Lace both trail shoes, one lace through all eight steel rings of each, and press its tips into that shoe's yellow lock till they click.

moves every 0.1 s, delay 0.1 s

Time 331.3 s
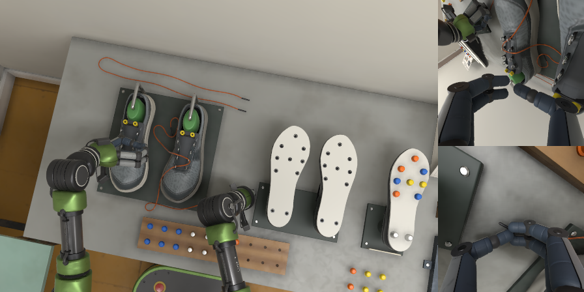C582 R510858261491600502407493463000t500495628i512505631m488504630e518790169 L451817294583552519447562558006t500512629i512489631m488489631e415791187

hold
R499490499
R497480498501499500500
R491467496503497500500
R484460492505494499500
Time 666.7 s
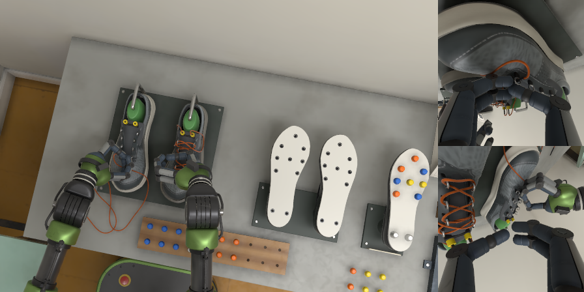C582 R463817287429552547430450449003t500489630i512510631m488510631e489792166 L435838290559571538463482591000t500505628i512494631m488496630e380794172

R504496498499504506500t500499500i500501500m500501500 L500500499498501496500t500498499m500502499
R511491496496510516500 L501498498495504489500
R518487494494516526500 L503497496493506482500
R522484493493520532500 L504495495492507478500
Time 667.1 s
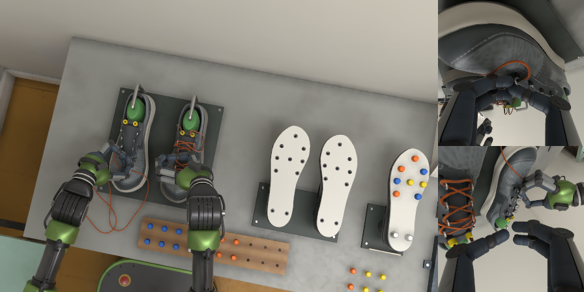C582 R465816287427545551433442455005t500489630i512510631m488510631e490793164 L436838290564568534464487593000t500505628i512495631m488496630e381794173

R523483493493521534500 L507492494492506477500t500499500m500501500
R523482493493522534500 L512488493492503478500
R522481493492521534500 L514485493491500477500
R521481492491521535500 L513483495489497475500
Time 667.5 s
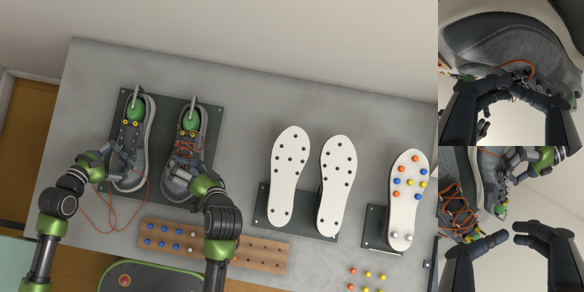C582 R473809285428522566453415476005t500488630i512510631m488510631e490793159 L439835288582552524469505595000t500505629i512495631m488496630e381794174

R519478493490519535500 L509480497487496473500
R517477493488518535500 L507477499486496472500
R514474494486516535500 L506473500485497472500
R511471494484513535500 L505469501485497472500
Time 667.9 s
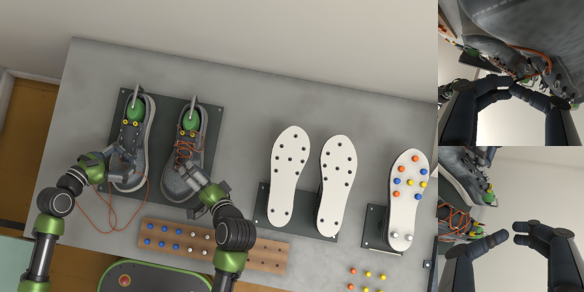C582 R480802284441504580488401496005t500488630i512510631m488510631e490794155 L443828287594527523470529591000t500505629i512495631m488496630e381794175

R507468494482510535500 L502465503485497472500
R504464494481507535500 L499460505485497472500
R500462494479504534500 L496454508485498473500
R496460495478500534500 L493448511485500475500
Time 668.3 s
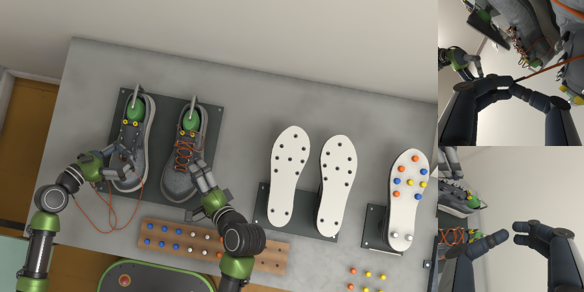C582 R483791282450500587530406518005t500488630i512510631m488510631e491793157 L444815289597498524481552583000t500505629i512495631m488496630e381794176

R494459495477497534500 L493442512486502480500
R493458496477496534500 L497437510489506487500
R493458496477495533500 L503435508492509495500
R493458496477495533500 L510434505495512502500
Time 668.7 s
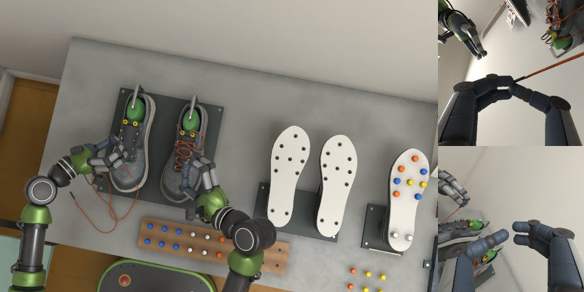C582 R481777281448504585562434542005t500488630i512510631m488510631e494792165 L442795293595480523496567574000t500505629i512495631m488496630e381793182

R492458495477495534500 L514435503496513506500
R492458495477496534500 L516434501497514508500t500498499
R493459495477496534500 L517434501497515508500
R493459495477496534500 L517434501497515508500
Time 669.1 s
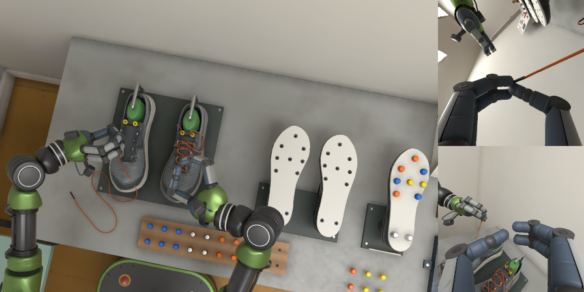C582 R478762279441506581578476558005t500488630i512510631m488510631e497791172 L447772294599487509503571570000t500505629i512495631m488496630e383790196

R493459496477496534500 L517434501497515508500
R492459495477495534500 L516434501498514508500
R492459495477495534500 L516434500498513507500
R492458495477496534500 L515436500498511506500
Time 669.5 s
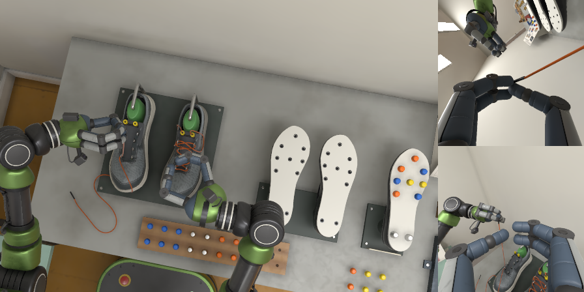C582 R476748278435505576575525562005t500488630i512510631m488510631e498790175 L453750294600496492508574567000t500505629i512495631m488496630e386782216

R489459499477496533500 L514441500498509504500
R483461505478496532500 L512447500499506503500
R476468514483497526500 L510455500500504502500
R471480522489498517500 L508463499
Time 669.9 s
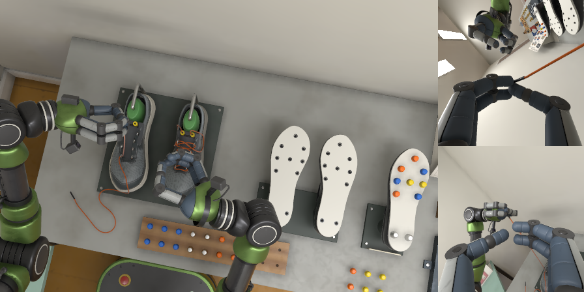C582 R471735279431500572554566552005t500488630i512510631m488510631e497790177 L457731295598501482511576564000t500505629i512495631m488496630e390772231

R471490526 L505476499
R474496525 L502490499
R482498518 L499500499
R490499509
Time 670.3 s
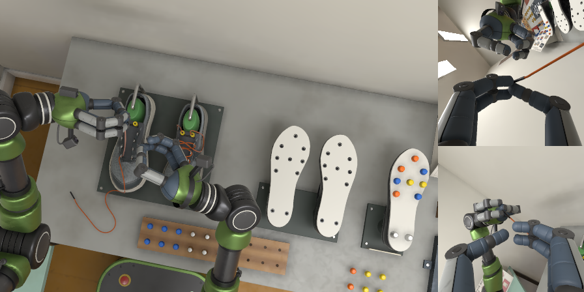C582 R462731287430498571546575547005t500488630i512510631m488510631e495788182 L459723295598502481511576564000t500505629i512495631m488496630e391770234

L499502498
hold
hold
hold
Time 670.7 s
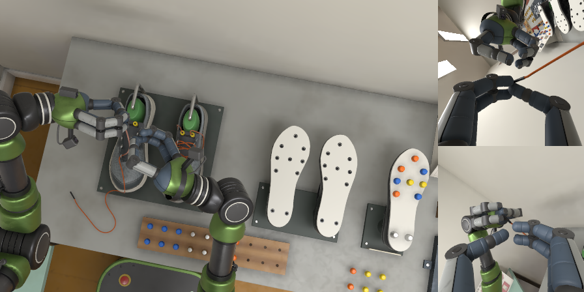C582 R460731289430498572546575547005t500488630i512510631m488510631e494788183 L459724295598502481511576564000t500505629i512495631m488496630e391770233

hold
hold
hold
hold
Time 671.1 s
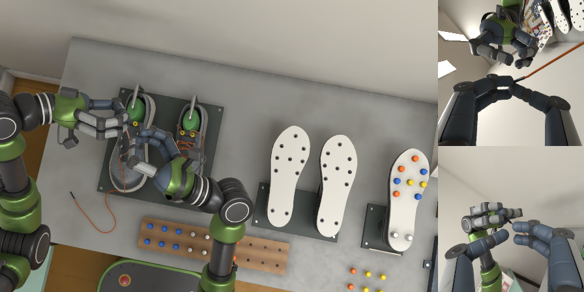C582 R460731289430498572546575547005t500488630i512510631m488510631e494788183 L459724295598502481511576564000t500505629i512495631m488496630e391770233

hold
hold
hold
hold
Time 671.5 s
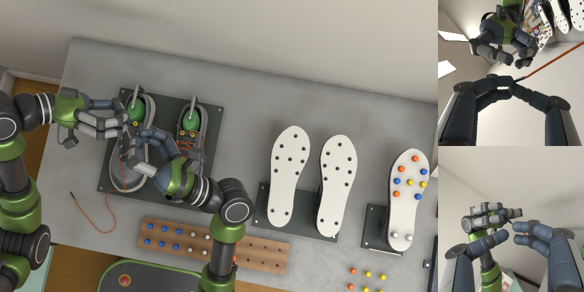C582 R460731289430498572546575547005t500488630i512510631m488510631e494788183 L459724295598502481511576564000t500505629i512495631m488496630e391770233

hold
hold
R496500502504497506500
R493501506507493512500
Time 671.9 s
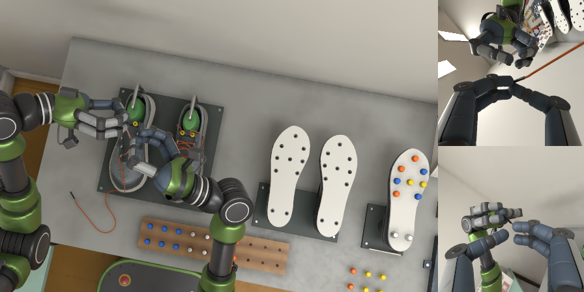C582 R460731289430498572546575548005t500488630i512510631m488510631e494788183 L459724295598502481511576564000t500505629i512495631m488496630e391770233

R490503509509490517500
R489502510510489517500
R488500510508492513500
R488497509505495508500
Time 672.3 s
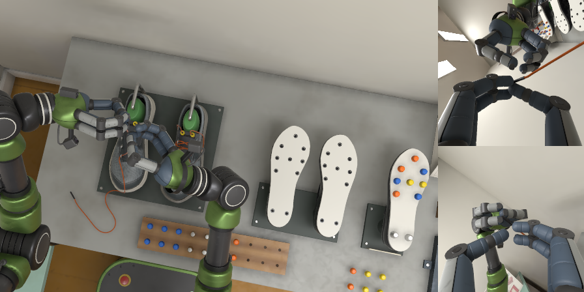C582 R457731292425477562526576559005t500488630i512510631m488510631e493786187 L459724295598502481511576564000t500505629i512495631m488496630e391770233

R491497506502498504500
hold
R498499500
Rt500504500i500495500m500495500
